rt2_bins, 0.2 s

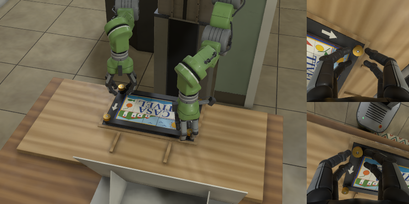R 367 -105 56, 0 0 -100, -41 91 0, 30, tips 18 -23 147, 18 23 146, -18 23 146, -18 -23 147. L 493 184 56, 0 0 -100, 86 51 0, 31, tips 18 24 147, 18 -23 146, -18 -23 146, -18 24 147. Base. Camera 1394 403 1004, -70 -26 -66, -35 94 1

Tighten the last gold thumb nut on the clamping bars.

0 124 133 128 129 128 215 193 128 128 128 128 128 128 128 128 128 128 128 128 132 133 128 128 127 218 193 128 128 128 128 128 128 128 128 128 128 128 128 128 128 128
